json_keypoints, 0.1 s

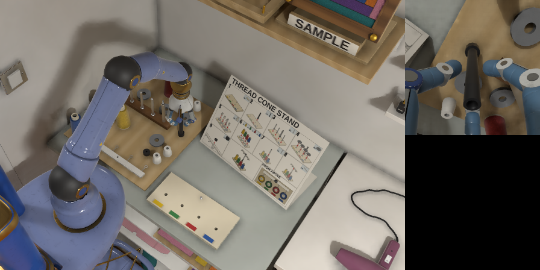R 560 -8 100, 1 0 -100, -6 100 0, 28, tips 0 -22 147, 19 11 147, -19 11 146. Base. Camera -275 -647 1439, 50 32 -80, 59 -81 4
{"arm": {"points": [559.7, -8.1, 220.5, 561.7, -32.2, 100.5, 558.9, 16.0, 100.5], "thumb": [0.0, -22.4, 146.7], "index": [19.0, 11.1, 146.6], "middle": [-19.0, 11.2, 146.4]}, "base": [0.0, 0.0, 0.000]}

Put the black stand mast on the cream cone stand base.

{"arm": {"points": [559.7, -8.2, 220.6, 561.6, -29.4, 100.6, 559.0, 13.2, 100.6], "thumb": [0.0, -18.4, 146.7], "index": [16.0, 9.1, 146.6], "middle": [-16.0, 9.7, 146.4]}, "base": [0.2, 0.1, 0.001]}
